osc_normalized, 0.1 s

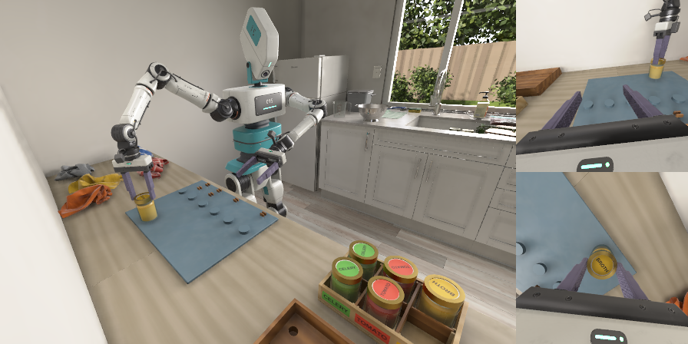R 99 -702 974, 0 -1 -100, -72 -70 0, 67. L 383 -379 1021, 8 -96 -27, -100 -9 2, 100. Base. Camera 1025 -911 1419, -67 61 -42, 69 72 -7

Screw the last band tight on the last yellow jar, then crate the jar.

[0.000, 0.000, 0.000, 0.008, 0.000, -0.315, 0.04, 0.000, 0.000, 0.000, 0.000, 0.000, 0.000, -0.57, 0.000, 0.000, 0.000]
